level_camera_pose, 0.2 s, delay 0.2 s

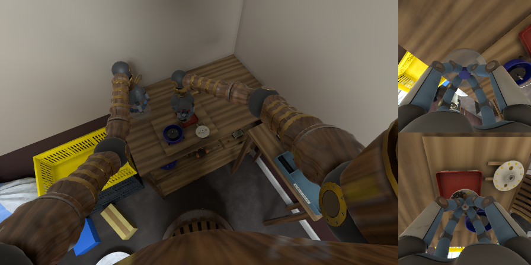R -90 919 638, 0 100 -1, -29 -1 -96, 14, tips 0 -15 179, 17 0 179, 0 19 179, -17 0 179. L -345 879 650, 0 100 0, 87 0 50, 24, tips 0 21 178, 22 0 177, 0 -22 178, -23 1 178. Camera 1008, 0 87 49, 100 0 0
R478730409500600499471499404014t500500500i500500500m500500500r500500500 L414720413500600500587500550024t500500500i500500500m500500500r500500500

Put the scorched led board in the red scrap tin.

R481735415500600500471500404000t500510495i488500494m500487493r512500493 L414720413500600500587500550009t500492496i490501495m501512494r508501496
